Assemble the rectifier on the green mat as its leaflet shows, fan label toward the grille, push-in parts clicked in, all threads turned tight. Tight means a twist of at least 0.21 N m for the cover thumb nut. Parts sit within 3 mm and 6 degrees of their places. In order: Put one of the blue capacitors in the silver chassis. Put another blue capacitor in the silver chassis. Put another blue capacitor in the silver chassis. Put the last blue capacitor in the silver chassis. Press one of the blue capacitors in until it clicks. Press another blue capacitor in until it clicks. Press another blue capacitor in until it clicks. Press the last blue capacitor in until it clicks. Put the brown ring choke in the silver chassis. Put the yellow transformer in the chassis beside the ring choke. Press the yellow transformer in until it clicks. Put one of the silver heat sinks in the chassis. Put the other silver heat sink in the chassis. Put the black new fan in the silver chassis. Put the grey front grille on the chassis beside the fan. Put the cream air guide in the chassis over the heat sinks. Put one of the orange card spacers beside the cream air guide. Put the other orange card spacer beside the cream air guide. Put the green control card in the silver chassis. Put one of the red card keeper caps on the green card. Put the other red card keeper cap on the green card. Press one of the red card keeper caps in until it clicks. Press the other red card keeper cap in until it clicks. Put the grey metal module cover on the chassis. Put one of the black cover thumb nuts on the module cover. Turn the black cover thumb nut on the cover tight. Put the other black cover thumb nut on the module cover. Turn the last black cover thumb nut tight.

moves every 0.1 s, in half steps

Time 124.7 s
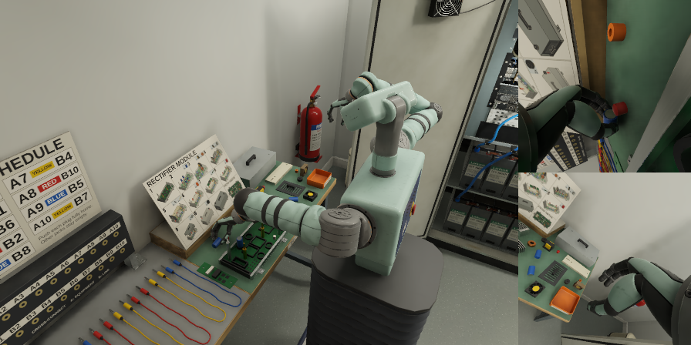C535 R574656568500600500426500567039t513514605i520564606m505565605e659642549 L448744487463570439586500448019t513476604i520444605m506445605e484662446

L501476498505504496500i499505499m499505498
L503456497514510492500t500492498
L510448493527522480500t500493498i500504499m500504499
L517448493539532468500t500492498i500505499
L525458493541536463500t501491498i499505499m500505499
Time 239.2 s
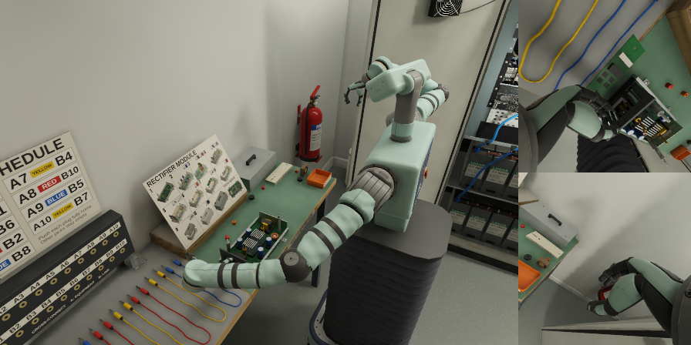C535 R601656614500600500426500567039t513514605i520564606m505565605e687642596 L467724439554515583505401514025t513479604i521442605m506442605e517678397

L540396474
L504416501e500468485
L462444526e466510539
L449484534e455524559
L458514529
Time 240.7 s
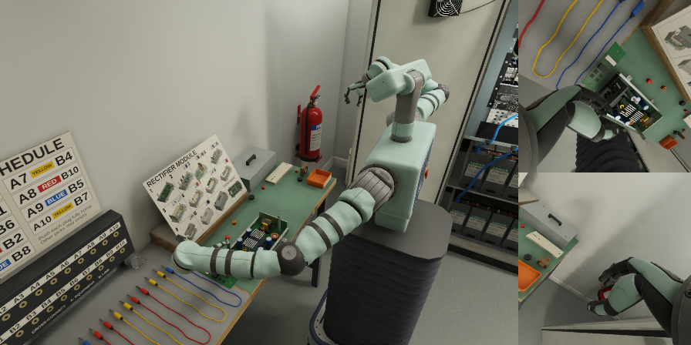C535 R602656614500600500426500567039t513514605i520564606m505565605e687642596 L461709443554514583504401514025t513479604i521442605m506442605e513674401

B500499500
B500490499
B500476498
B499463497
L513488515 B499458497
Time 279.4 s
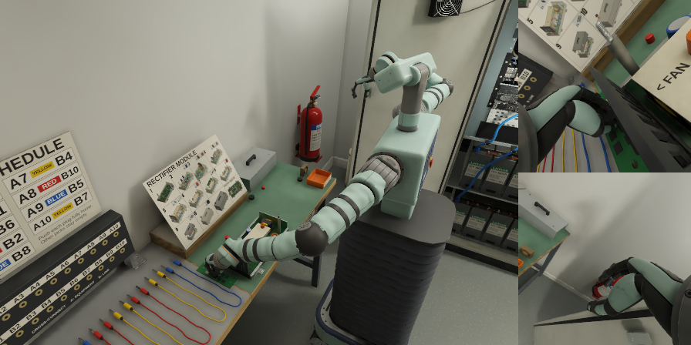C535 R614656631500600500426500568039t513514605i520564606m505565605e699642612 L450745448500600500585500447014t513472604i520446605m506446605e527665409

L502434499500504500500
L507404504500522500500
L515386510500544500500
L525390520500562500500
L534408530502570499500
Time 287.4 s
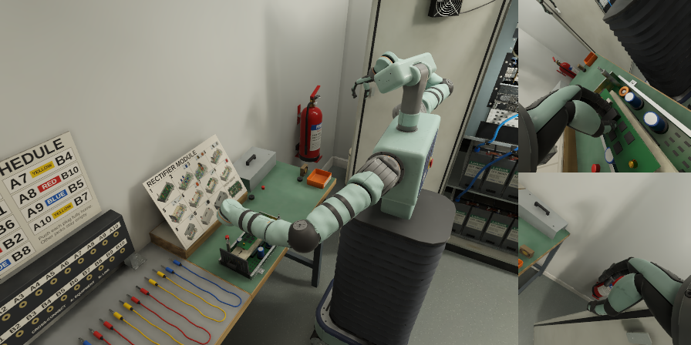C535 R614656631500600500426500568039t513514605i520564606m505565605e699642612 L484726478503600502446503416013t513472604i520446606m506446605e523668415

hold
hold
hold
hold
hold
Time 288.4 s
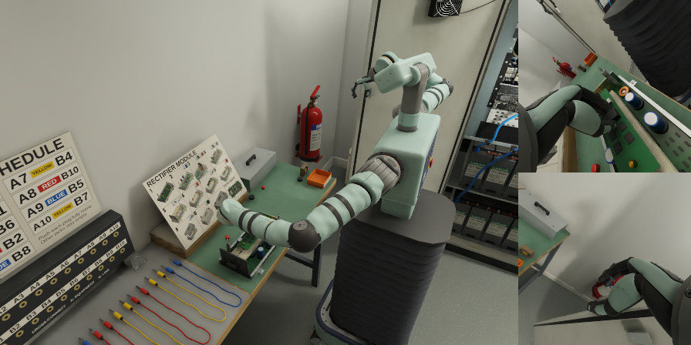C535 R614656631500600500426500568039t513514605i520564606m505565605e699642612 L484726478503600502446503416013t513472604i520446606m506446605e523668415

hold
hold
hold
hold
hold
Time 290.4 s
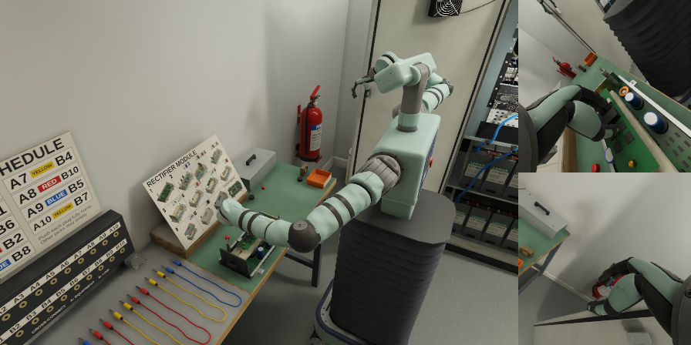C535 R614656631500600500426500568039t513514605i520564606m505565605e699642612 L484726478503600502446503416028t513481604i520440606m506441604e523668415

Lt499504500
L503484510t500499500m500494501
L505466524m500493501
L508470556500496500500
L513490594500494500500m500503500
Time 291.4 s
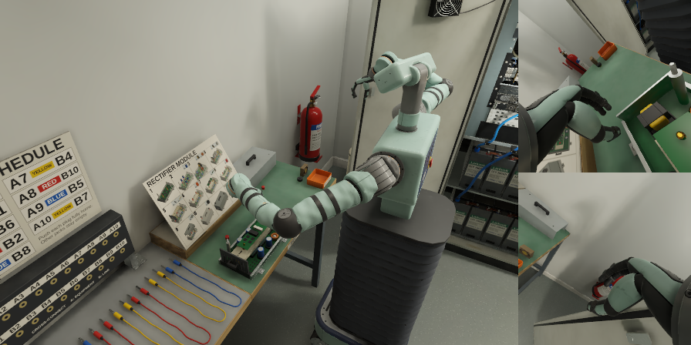C535 R613656631500600500426500568039t513514605i520564606m505565605e699642612 L488725517502600501455502411031t513483604i520439606m505439605e514675437

L516514620501488502500
L516514620501488502500
L516516620501488502500
L514516621501488502500
L514514619501488504500
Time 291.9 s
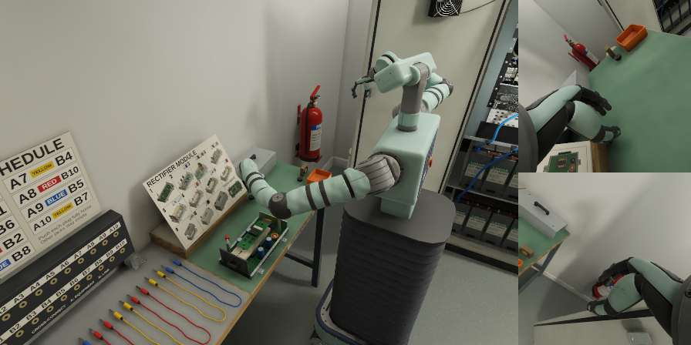C535 R614656631500600500426500568039t513514605i520564606m505565605e699642611 L492730551502600500465501406031t513483604i520439606m505439605e512680465

L513514609501490504500
L513512594501492502500
L511514572
L505516546501498502500
L502512522501498502500
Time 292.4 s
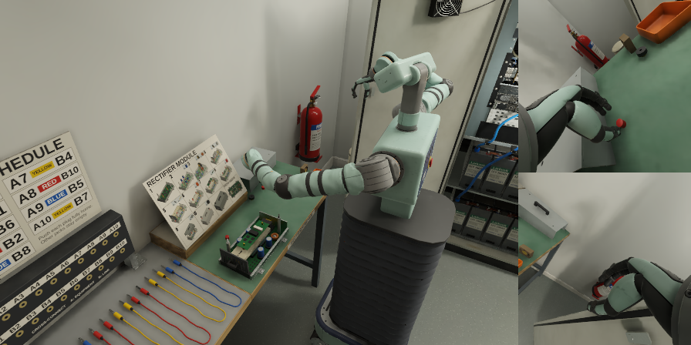C535 R614656631500600500426500568039t513514605i520564606m505565605e699642611 L494735574501600500470500405031t513483604i520439606m505439605e518680489

hold
hold
hold
L501498498
hold
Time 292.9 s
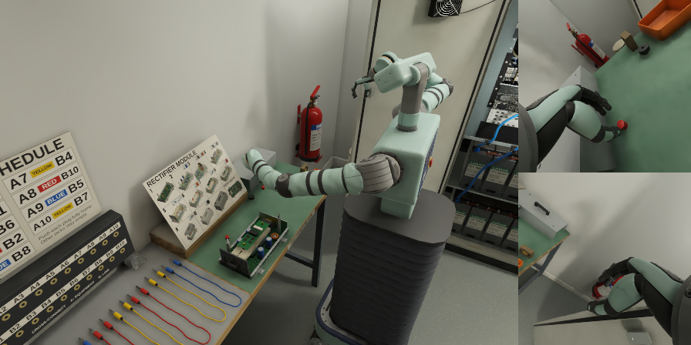C535 R614656631500600500426500568039t513514605i520564606m505565605e699642611 L494736575500600500470500404031t513483604i520439606m505439605e518680490

L499504498i500501500
L499524496t500495499i499503499m500503499
L501540496t499500500i500501500m500501500
L501538496501500502500t500496500i500502500m500502500
L499528496t500501500i500499500m500499500
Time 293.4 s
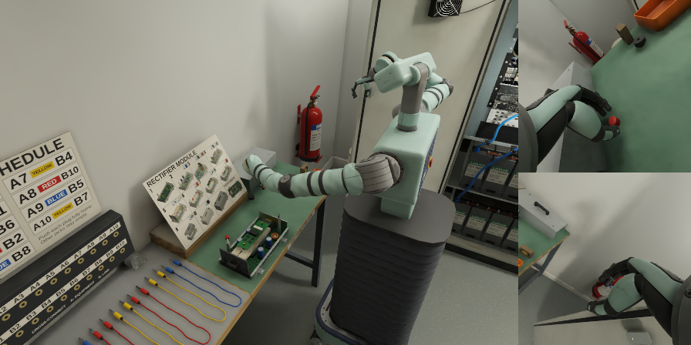C535 R614656631500600500426500568039t513514605i520564606m505565605e699642611 L494743575500600500470500405027t513481604i520441605m505441605e521683493

L499512496
Lt500501500m500499500
hold
L501498498
hold
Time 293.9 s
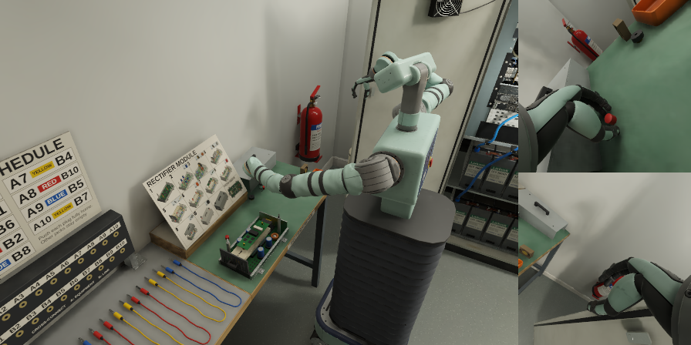C535 R614656631500600500426500568039t513514605i520564606m505565605e699642611 L494745575500600500470500405028t513481604i520440605m505440605e522684494

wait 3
L501496496
hold
L501496496
hold
hold
Lm500501500
Lt500496500i500504500m500505500
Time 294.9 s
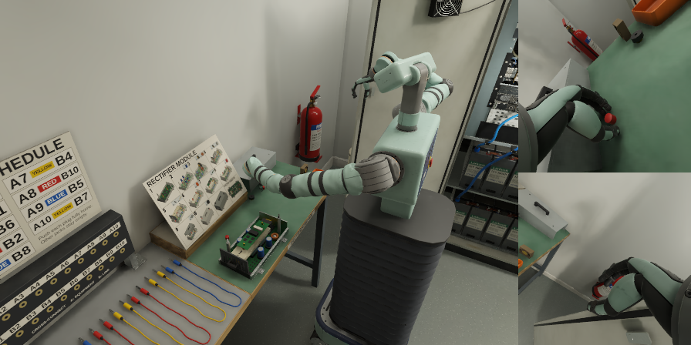C535 R614656631500600500426500568039t513514605i520564606m505565605e699642611 L494745575500600500470500404028t513481604i520441605m505441605e522684493

hold
Lt500496500i500504500m500505500
Lt500497500i500504500m500505500
Lt500497500i500504500m500505500
Lt500497500i500505500m500505500
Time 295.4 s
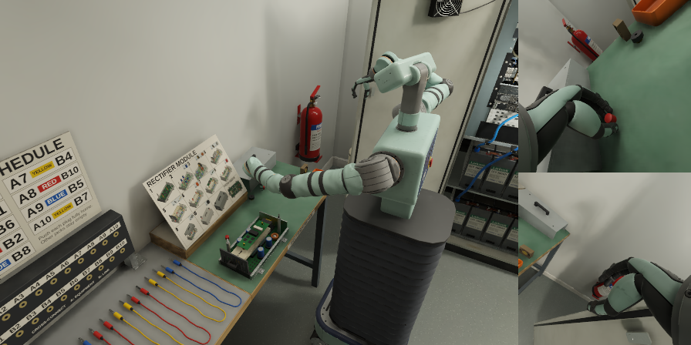C535 R614656631500600500426500568039t513514605i520564606m505565605e699642611 L494745575500600500470500404015t513475604i520447605m505449605e522684493

Lt500497500i500505500m500505500
Lt500497500i500505500m500505500
Lt500501500i500505500m500501500
Lt500498499i500501499m500501499
Lt500493498i499501499m500502498
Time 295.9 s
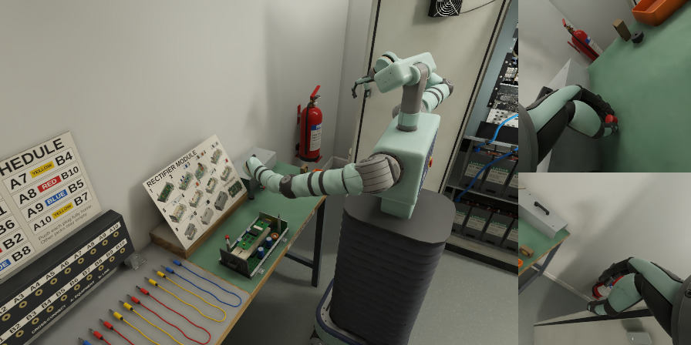C535 R614656631500600500426500568039t513514605i520564606m505565605e699642611 L494745575500600500470500404011t513475604i520452605m506452605e522684493

hold
L500482485t500494499
L499464469i500502499
L499456438i500503499m499503499e460490414
L499458402t501494498
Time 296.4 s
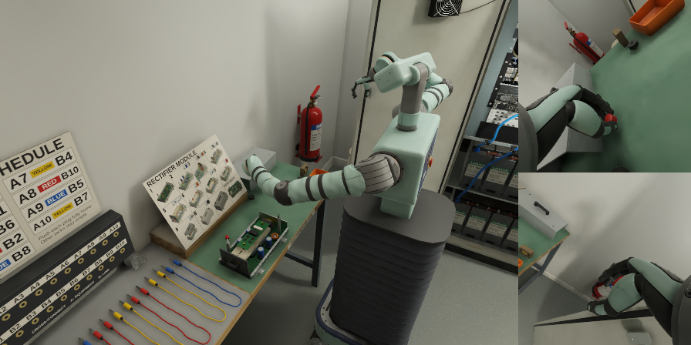C535 R614656631500600500426500568039t513514605i520564606m505565605e699642611 L494738566499600500471500404009t513473604i520451605m505452605e516683482

L499462382t501493498i499504499m500504499
L500464377
L500466377
L498466378
L498466378499500498500
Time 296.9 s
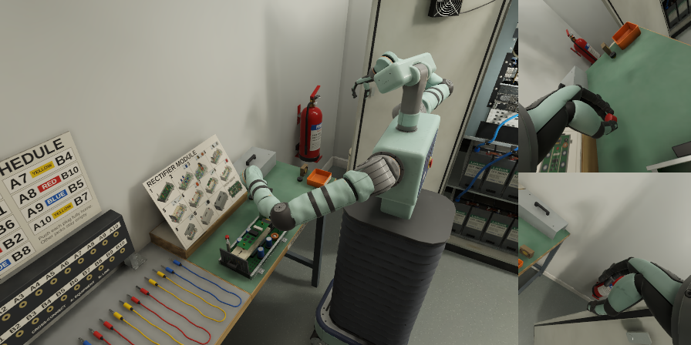C535 R614656631500600500426500568039t513514605i520564606m505565605e699642611 L493729533499600501471500404009t514473604i520451605m506452605e512679447

L498466378
L498468378
L498468378
L499470388
L498474401
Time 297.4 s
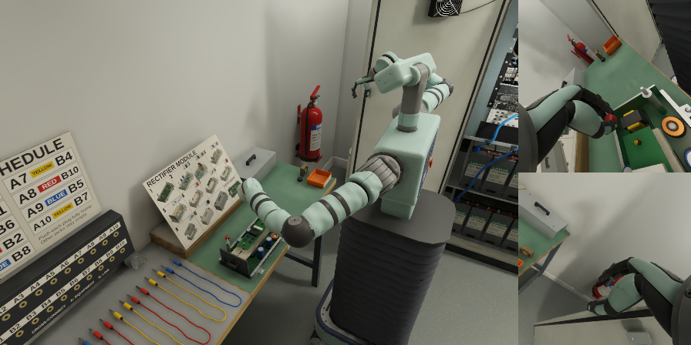C535 R614656631500600500426500568039t513514605i520564606m505565605e699642612 L493721501499600501471500404009t514473604i520451605m506452605e520668420

L499488425
L499502452
L499504475
L499502490
Lt499494498
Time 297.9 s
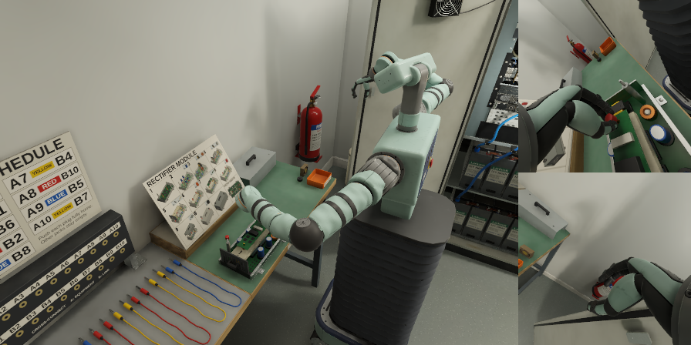C535 R614656631500600500426500568039t513514605i520564606m505565605e699642612 L493721492500600500471500404009t514473604i520451605m506452605e525663412

hold
L502496499
hold
hold
L502496501
hold
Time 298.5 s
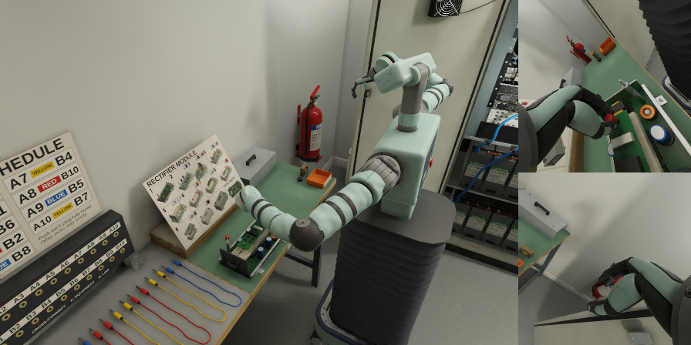C535 R614656631500600500426500568039t513514605i520564606m505565605e699642612 L493721492500600500471500404009t513473604i520451605m506452605e524663412

hold
L501500498
L501504498
L501504498499500498500
L502504499
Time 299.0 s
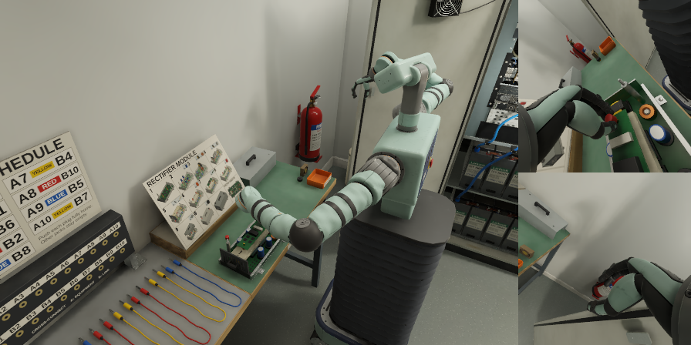C535 R614656631500600500426500568039t513514605i520564606m505565605e699642612 L493722492500600500471500404009t513473604i520451605m506452605e524664412

L502506499
L502506499
L501508498
L501510498
L501504498
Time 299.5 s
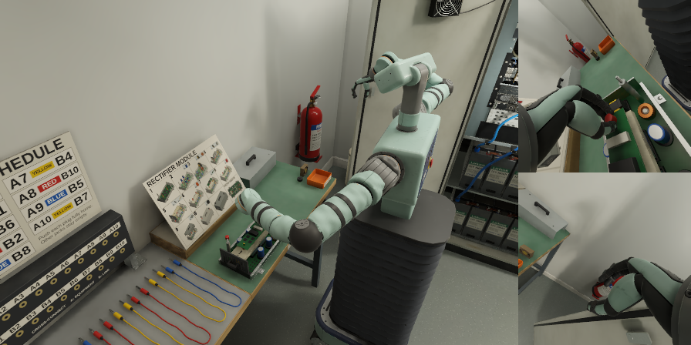C535 R614656631500600500426500568039t513514605i520564606m505565605e699642612 L493725492501600500471500404009t513473604i520451605m506452605e524666413

hold
hold
Lt500495499i500502499
Lt500498500i500501500m500501500
Lt500501500i500499500m500499500
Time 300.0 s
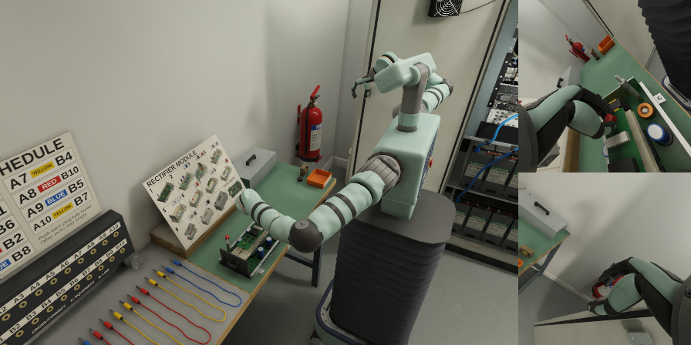C535 R614656631500600500426500568039t513514605i520564606m505565605e699642612 L493725492501600500471500404009t513473604i520451605m506452605e524666413

Lt500501500i500499500m500498500
Lt500502500i500498500m500498500
Lt500503500i500497500m500497500
Lt500506500i500492500m500493500
Lt500504500m500491500
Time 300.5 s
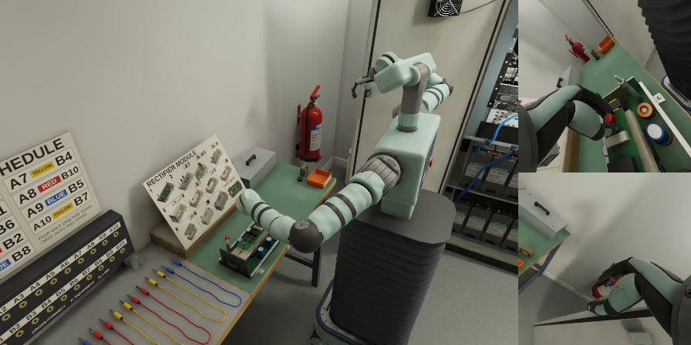C535 R614656631500600500426500568039t513514605i520564606m505565605e699642612 L493725492501600500471500404018t512477604i520447605m506447605e524666413

Lm500494500
hold
L500494500
L492480500e496486501
L479472498500496500500
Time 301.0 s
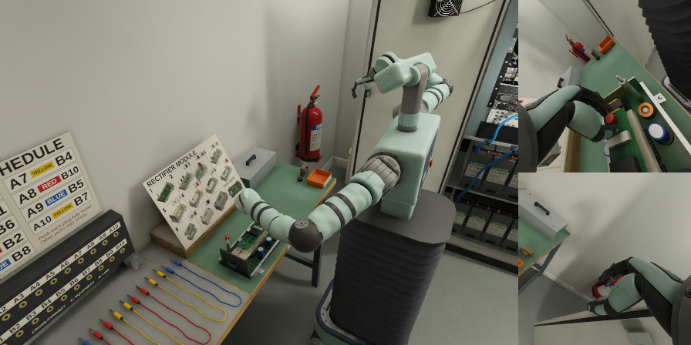C535 R614656631500600500426500568039t513514605i520564606m505565605e699642612 L492724492501600500471500404025t512479604i520442605m506441605e524665413

L444490500501490502500
L413516502501482502500
L399532502500476500500
L399538502500476500500
L411536503501478502500
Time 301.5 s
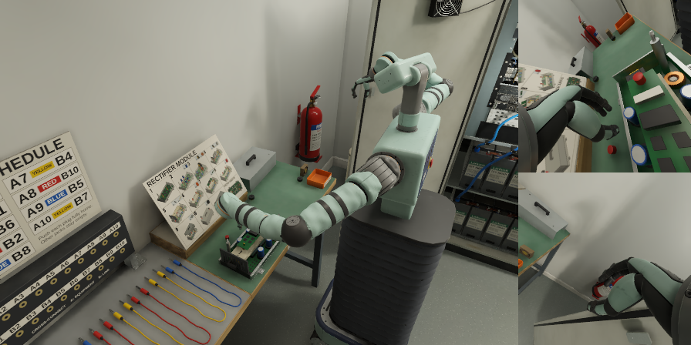C535 R614656631500600500426500568039t513514605i520564606m505565605e699642612 L472727492501600500485501401025t512479604i520442605m506441605e518671424

L426530503499482502500
L450526500499488502500
L471522500
L485512498
hold
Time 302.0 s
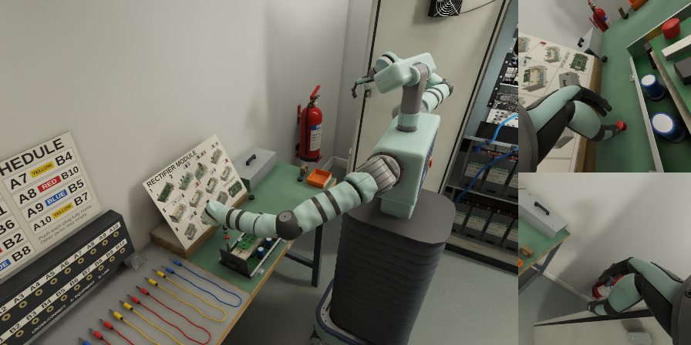C535 R614656631500600500426500568039t513514605i520564606m505565605e699642612 L457736493501600500496500400025t512480604i520442605m506441605e515677435

hold
hold
L502520499t500502500i500499500m500499500
L501540498
L499540498501498502500
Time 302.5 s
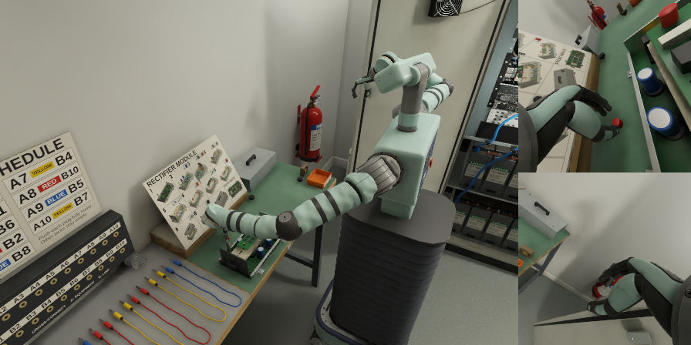C535 R614656631500600500426500568039t513514605i520564606m505565605e699642612 L457740492501600500496500400027t512481604i520441605m506441605e515679437

L499532498
L501516498499500502500
hold
L502498499
hold
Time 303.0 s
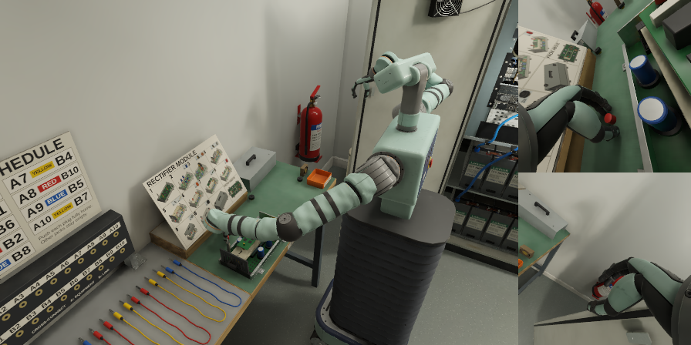C535 R614656631500600500426500568039t513514605i520564606m505565605e699642612 L456745492499600500496500400028t512481604i520441605m506440605e516681439

Lt500498500i500503500m500503500
Lt500496500i500505500m500506500
Lt500496500i500505500
Lt500496501i500505500m500506500
Lt500497501i500505500m500506500
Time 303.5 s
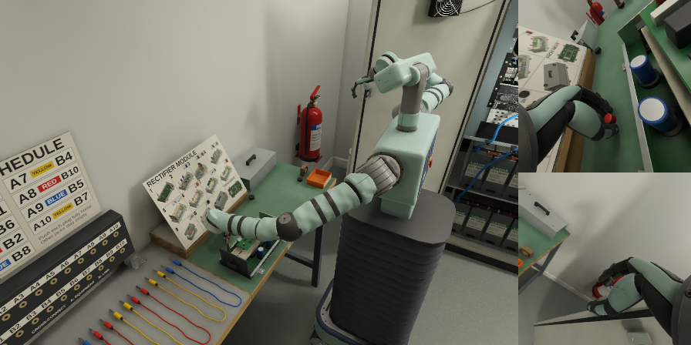C535 R614656631500600500426500568039t513514605i520564606m505565605e699642612 L456745492499600500496500400018t512477604i520446605m506447606e516681439

Lt500496500i500505500m500506500
Lt500494500i500506500m500506500
Lt500494500i500506500m500506500
Lt500498499i499502499m499502499
Lt501494498i499502499m499503498
